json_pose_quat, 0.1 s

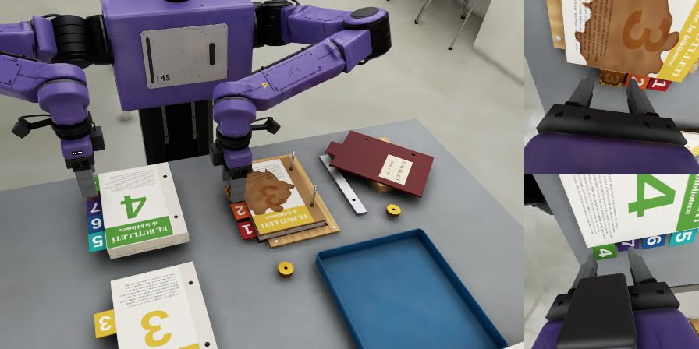R 367 -260 84, 0 0 -100, 100 -1 0, 58. L 425 27 45, 0 0 -100, 100 0 0, 58. Base. Camera 1090 -183 726, -68 28 -68, 33 94 6
{"right": {"position": [0.367, -0.260, 0.084], "rotation": [0.002, 0.709, 0.705, 0.001], "gripper": 0.058}, "left": {"position": [0.425, 0.027, 0.045], "rotation": [0.002, -0.708, -0.706, 0.001], "gripper": 0.058}, "base": [0.000, 0.000, 0.000]}

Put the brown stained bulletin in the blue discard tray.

{"right": {"position": [0.425, -0.259, 0.091], "rotation": [0.002, 0.710, 0.705, 0.001]}, "left": {"position": [0.426, 0.027, 0.030], "rotation": [0.002, -0.708, -0.706, 0.002]}}
